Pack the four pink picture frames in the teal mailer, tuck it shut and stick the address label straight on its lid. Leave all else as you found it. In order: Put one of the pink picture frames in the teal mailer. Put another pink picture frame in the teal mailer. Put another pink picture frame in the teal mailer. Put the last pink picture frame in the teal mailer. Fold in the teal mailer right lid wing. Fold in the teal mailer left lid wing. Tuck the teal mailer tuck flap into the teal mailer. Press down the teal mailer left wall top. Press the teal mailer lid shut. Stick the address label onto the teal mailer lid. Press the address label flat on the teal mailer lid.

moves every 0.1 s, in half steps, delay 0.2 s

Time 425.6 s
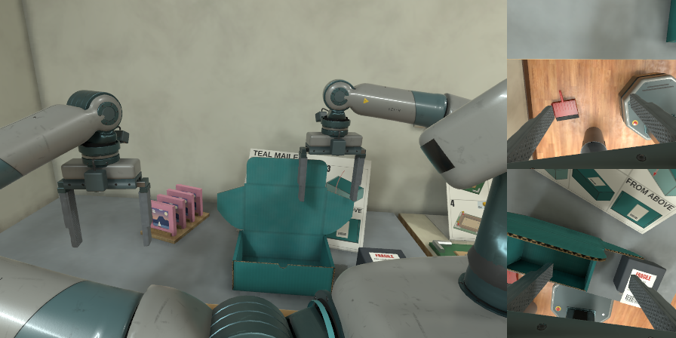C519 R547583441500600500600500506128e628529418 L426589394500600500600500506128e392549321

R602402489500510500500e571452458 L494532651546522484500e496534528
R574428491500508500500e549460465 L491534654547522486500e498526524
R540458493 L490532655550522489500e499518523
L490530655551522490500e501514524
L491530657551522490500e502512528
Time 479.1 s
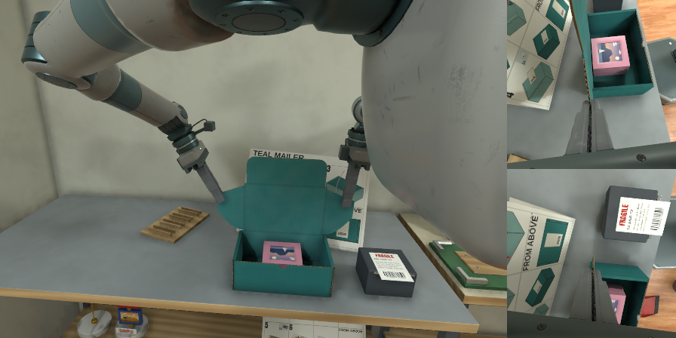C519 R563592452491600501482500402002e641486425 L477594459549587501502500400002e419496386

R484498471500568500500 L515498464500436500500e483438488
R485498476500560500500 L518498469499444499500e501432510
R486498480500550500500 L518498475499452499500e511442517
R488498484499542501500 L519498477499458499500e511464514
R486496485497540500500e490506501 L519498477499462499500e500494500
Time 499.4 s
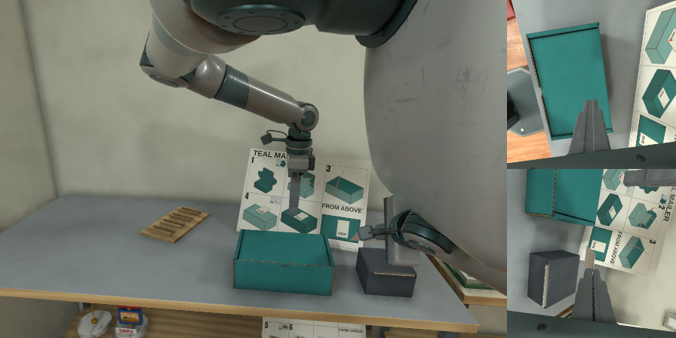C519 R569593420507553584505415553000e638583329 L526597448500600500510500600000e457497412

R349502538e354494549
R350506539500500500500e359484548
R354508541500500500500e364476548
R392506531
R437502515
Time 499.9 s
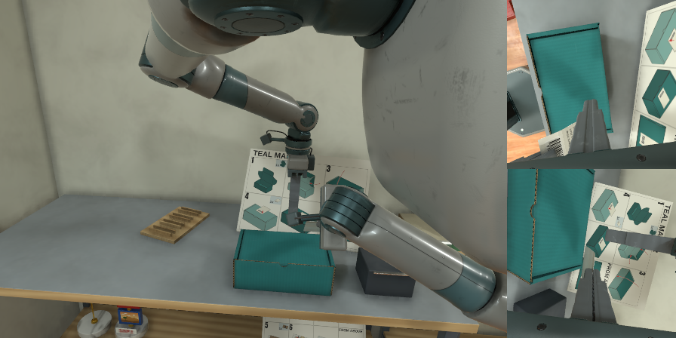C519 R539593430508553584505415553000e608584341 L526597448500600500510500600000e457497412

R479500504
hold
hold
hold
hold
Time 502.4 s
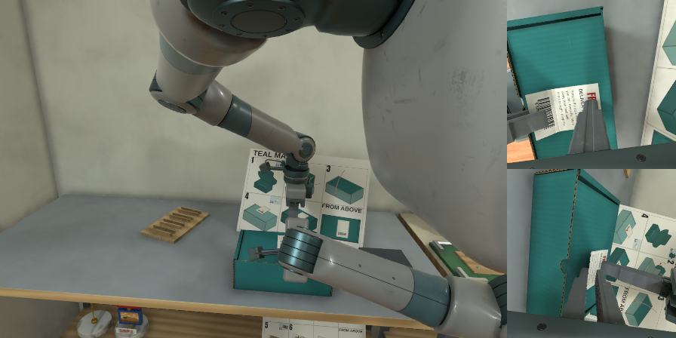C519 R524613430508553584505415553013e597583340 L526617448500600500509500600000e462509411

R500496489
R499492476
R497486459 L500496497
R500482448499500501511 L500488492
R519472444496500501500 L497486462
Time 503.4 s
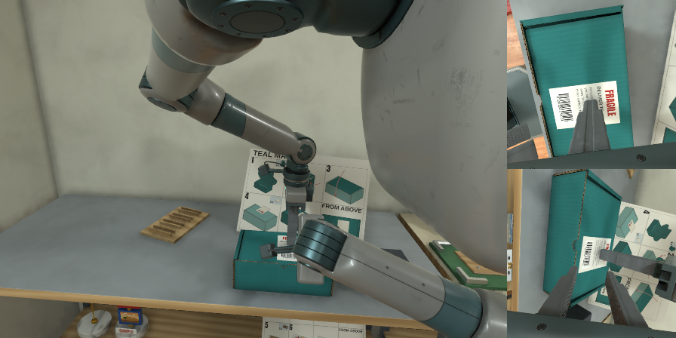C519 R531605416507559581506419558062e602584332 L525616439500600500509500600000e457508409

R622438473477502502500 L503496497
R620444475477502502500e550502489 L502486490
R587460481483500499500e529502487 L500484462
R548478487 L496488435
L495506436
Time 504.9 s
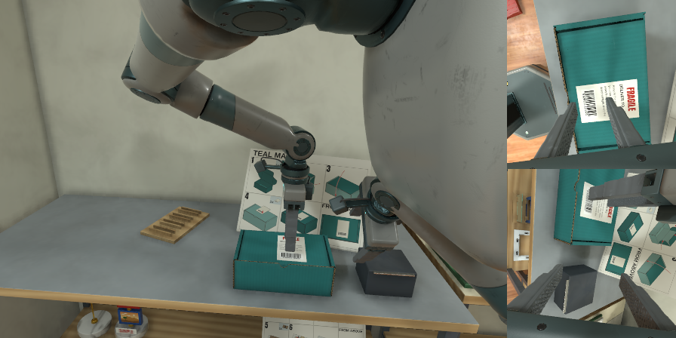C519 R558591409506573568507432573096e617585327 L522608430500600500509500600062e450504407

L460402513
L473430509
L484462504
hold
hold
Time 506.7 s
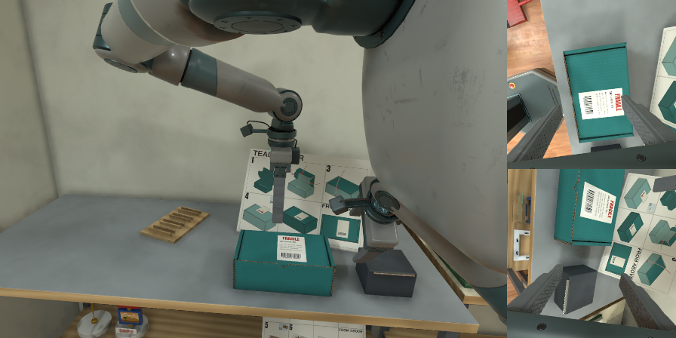C519 R558591409506573568507432573096e616586327 L514589433500600500509500600099e440490405

hold
hold
hold
hold
hold
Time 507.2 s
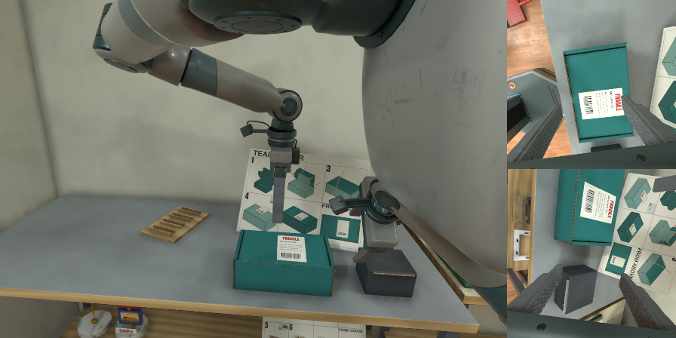C519 R558591409506573568507432573096e616586327 L514589433500600500509500600099e440490405

done
